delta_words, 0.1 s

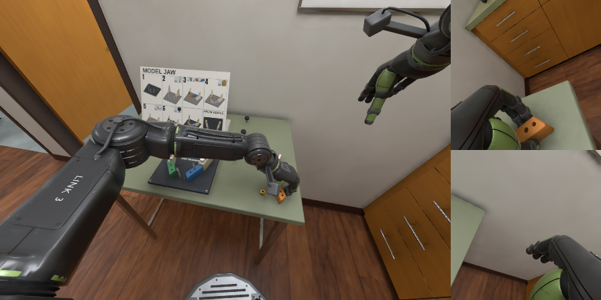R 351 197 352, 0 100 1, 46 -1 89, 96, tips 15 -12 123, 21 106 124, 4 106 125, -13 107 122, -28 104 102. L 182 469 279, 0 100 0, -100 0 -9, 18, tips 16 -30 124, 23 -64 125, 6 -63 125, -10 -40 60, -21 -39 54. Base. Head -3 44. Camera 1352, 0 70 72, 100 0 0

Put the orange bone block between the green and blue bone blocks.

R right 0 tipaway 0 L up 9 close 15t503475490i499512496m499514494r500499498l500499499 B500500500
